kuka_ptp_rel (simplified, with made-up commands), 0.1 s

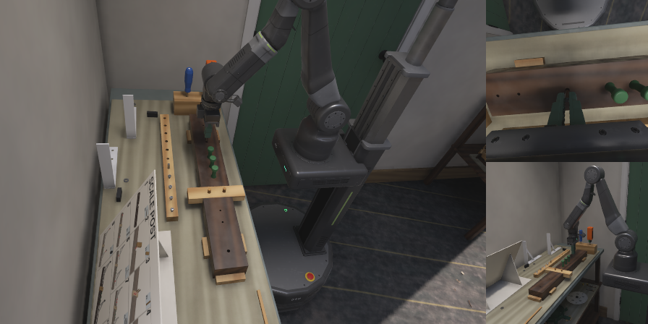R joints 0 35 107 0 37 0, 448 -67 103, 0 0 -100, 0 100 0, 7. Torso joints 522. Base. Camera 645 829 871, -27 -67 -69, -96 21 17

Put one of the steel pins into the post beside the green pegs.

PTP_REL {A1 0.01, A2 0.28, A3 0.04, A4 0.00, A5 -0.32, A6 0.00}
GRIP(0.3)
